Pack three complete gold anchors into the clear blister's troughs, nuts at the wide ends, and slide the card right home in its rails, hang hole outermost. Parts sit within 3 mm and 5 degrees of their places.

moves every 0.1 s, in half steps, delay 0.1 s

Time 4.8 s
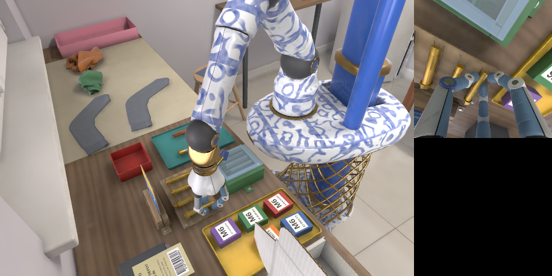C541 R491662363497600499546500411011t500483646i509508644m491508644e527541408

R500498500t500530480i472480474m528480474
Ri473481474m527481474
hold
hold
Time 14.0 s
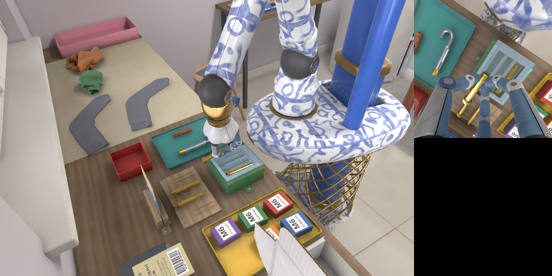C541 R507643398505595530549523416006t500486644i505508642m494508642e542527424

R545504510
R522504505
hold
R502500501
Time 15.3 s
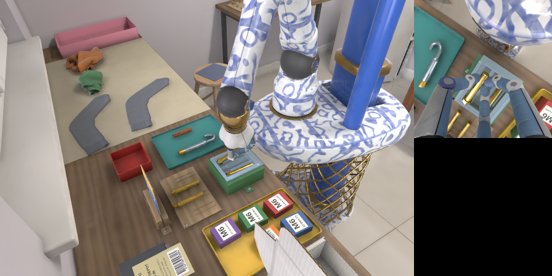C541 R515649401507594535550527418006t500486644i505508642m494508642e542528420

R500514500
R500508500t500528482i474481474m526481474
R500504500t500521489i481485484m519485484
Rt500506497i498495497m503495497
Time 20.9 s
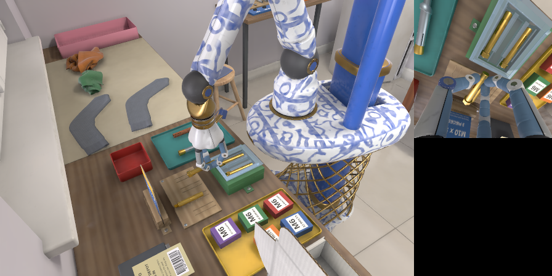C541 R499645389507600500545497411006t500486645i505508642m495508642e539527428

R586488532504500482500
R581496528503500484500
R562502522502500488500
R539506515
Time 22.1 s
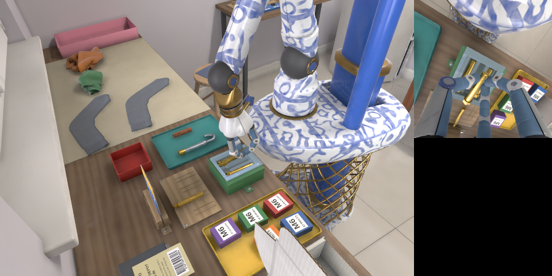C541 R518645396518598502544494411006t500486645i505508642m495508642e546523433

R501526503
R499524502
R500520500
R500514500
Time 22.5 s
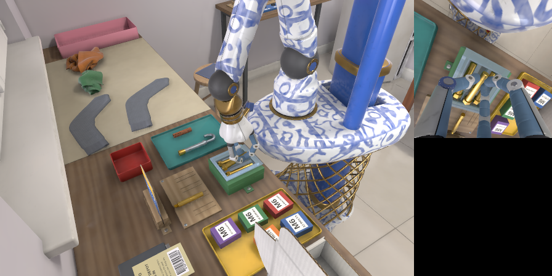C541 R518650396518598502544494411006t500486645i505508642m495508642e542525431

R500508500500500500500i474481475m526481474
R500504500t500521488i482485485m519485484
Rt500506497i498495498m502495497
Rt500495502i511503504m489503504
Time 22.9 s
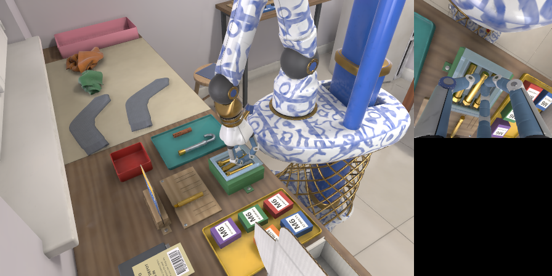C541 R518652396518598502544494411007t500485645i506508642m495508642e541526430

Rt500493502i512503504m488503504
Rt500494502i512503504m488503504
Rt500497501i507501502m493501502
Ri503500501m497500501
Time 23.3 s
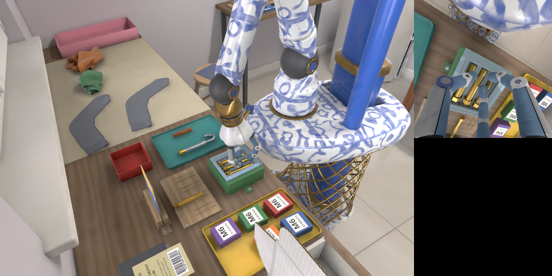C541 R518652396518598502544494411024t500479647i516510646m483511646e541526430

hold
hold
R500498500
Ri502500501
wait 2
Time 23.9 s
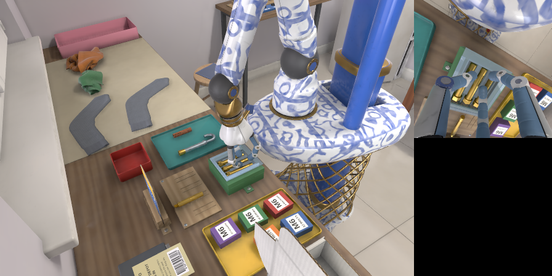C541 R518652396518598502544494411026t500479647i518510647m482510647e541525430

R498484499500502500500t500503499i498499499m502499499
R492464498500506500500t500508497i491495496m509495496
R478448491502516501500t500513494i484491492m516491492
R464440482503528503500t500515493i481489489m519489489
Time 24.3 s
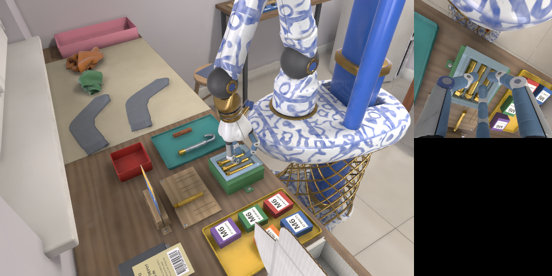C541 R517647396518598501541494409016t500484645i513508645m486508645e543524431

R455446477503534503500t500497502i503502502m497502502
R453456476503536503500t500491505i510506506m491506506
R451464476503536503500
R455470477503536505500
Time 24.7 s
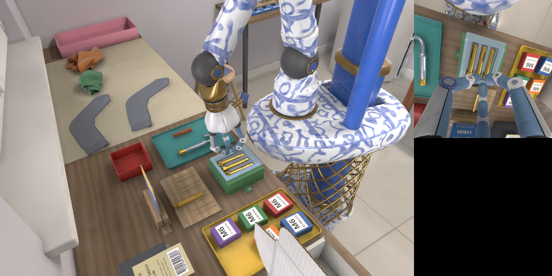C541 R506635390515599499514497401016t500483646i514508646m487508646e545524433

R456476480503538505500t500499500
R457478478503538505500
R457480478503538505500
R457482478503536503500
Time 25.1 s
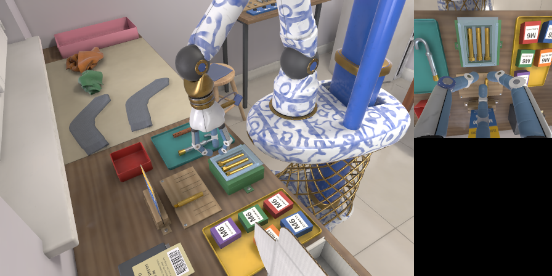C541 R497630385512599498485499401020t500482646i516509647m485509647e542525431

R457484478503536503500
R457486478503538505500
R456486480503538505500
R456488480503536505500
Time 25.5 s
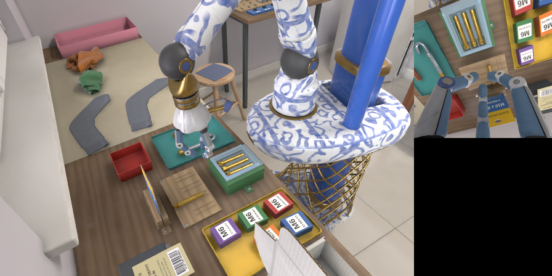C541 R487627380508600497459501409020t500482646i516509647m485509647e538527427

R455490477503536505500
R454490475503536505500
R451492476503538505500
R449492475503538505500
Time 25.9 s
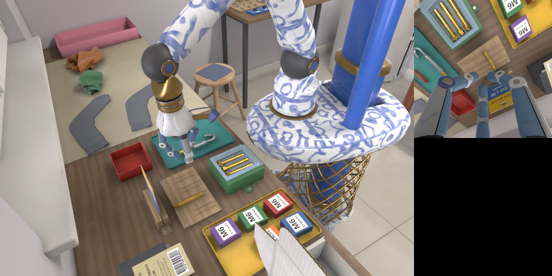C541 R478625376505600498438502422020t500482646i516509647m485509647e535530423

R446494472503536505500
R442496471503536505500
R437500467503536505500
R433504466503532505500
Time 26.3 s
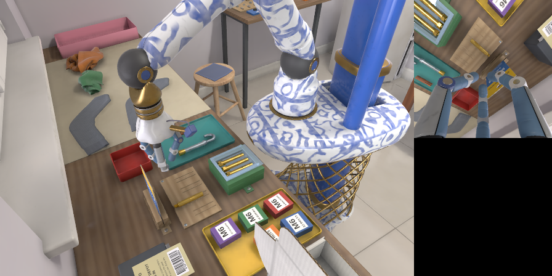C541 R466623370502600499419501442020t500482646i516509647m485509647e528535417

R445508470501522504500
R460506481499510502500
R480502491499504502500
hold
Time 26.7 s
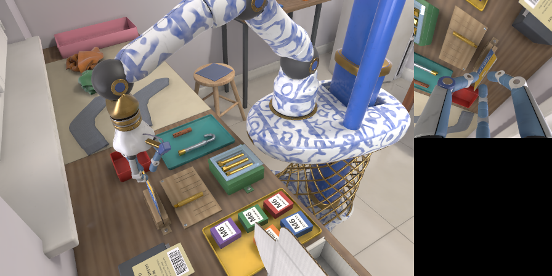C541 R455625364500600500411501454020t500482646i516509647m485509647e520544410

hold
hold
R500500500
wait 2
R500506500
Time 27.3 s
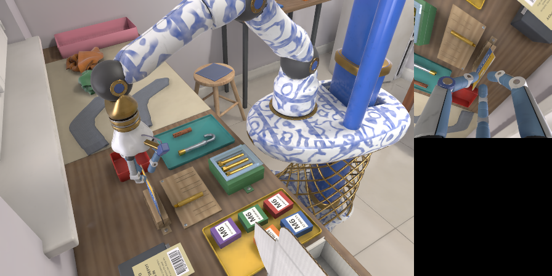C541 R455625364500600500411500454020t500482646i516509647m485509647e520545409

R500514500
R500520500499502502500e504502493
R501522503e504502493
R499518502e501502496
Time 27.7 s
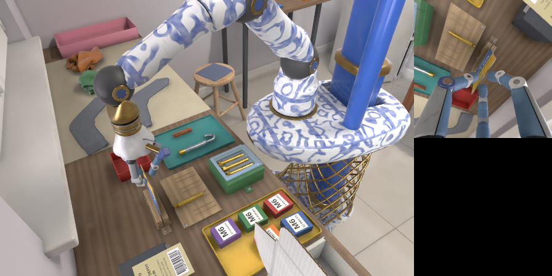C541 R455629364499600500411499455020t500482646i516509647m485509647e520545408

R500514500t500502500i497499500m503498500
R500508500t500505500i495498500m505497500
hold
R500500500t500505500i495497500m505497500
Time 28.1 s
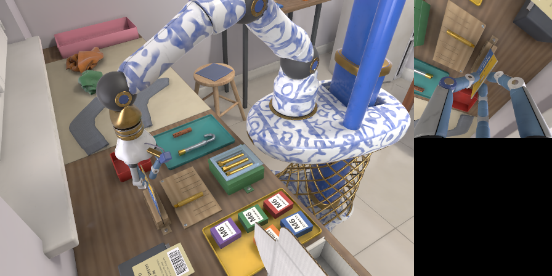C541 R455631364499600500411499455013t500485646i513508647m488507647e520546408

Rt500505500i495497500m505497500
Rt500505500i495497500m505497500
Rt500505500i495497499m505497499
Rt500501500i498499499m502498499
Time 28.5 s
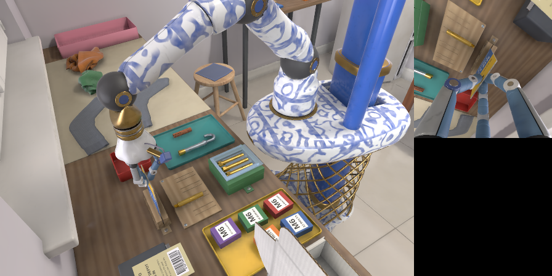C541 R455631364499600500411499455002t500490647i508505647m493505648e520546408

Rt500512493i485491490m516490489
Rt500523484i473483476m528483475
Rt500530477i466480465m535479464
Rt500528479m534480466
R500492500i467480467m534480466
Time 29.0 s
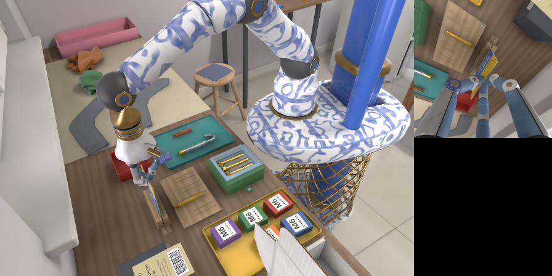C541 R455631364499600500411499455000t500493645i505504645m495504646e520546408

R500480500
R500460500
R500444500
R500436500
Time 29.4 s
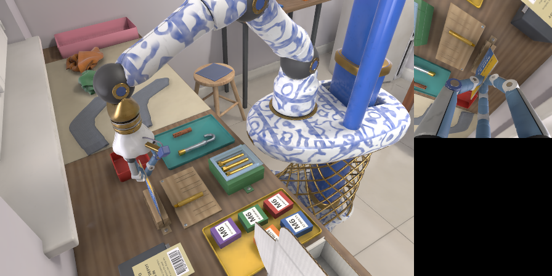C541 R455625364499600500411499455000t500493645i505504645m495504646e521545409

R500438500
R500452500
R500470500
R500486500
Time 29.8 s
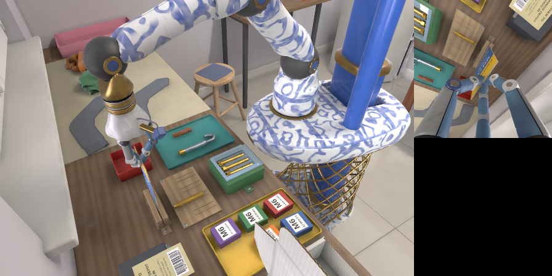C541 R455613364499600500411499455000t500493645i505504645m495504646e522543410

hold
R500498500
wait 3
B498500500
B492500500
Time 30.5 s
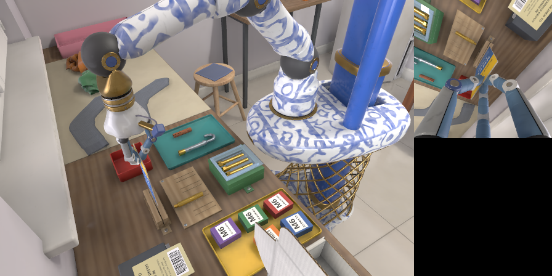C541 R455612364499600500411499455000t500493645i505504645m495504646e522543410

B484500500
B475500500
B467500500
B460500500
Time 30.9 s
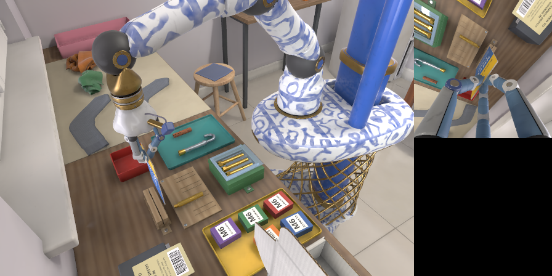C541 R461612366499600500411499455000t500493645i505504645m495504646e528543412

B453500501
B446500501
B441500500
B437500500
